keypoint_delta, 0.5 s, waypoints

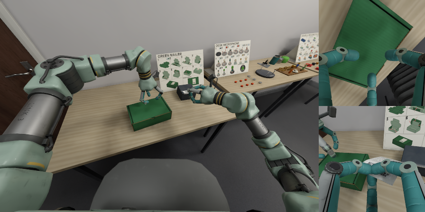R 166 364 472, -63 31 71, 70 63 34, 0, tips 0 -8 132, 6 2 131, -7 5 132. L -48 417 468, 13 99 2, 99 -12 -11, 50, tips 0 34 137, 28 -17 136, -29 -17 136. Base. Head 1 45. Camera 1376, 0 71 70, 100 0 0

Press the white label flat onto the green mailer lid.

R356507508463498454459498461t500505496i493498495m508495494 L427522584473512500463493503t500501499i502499500m498499500 B500500500 E500500
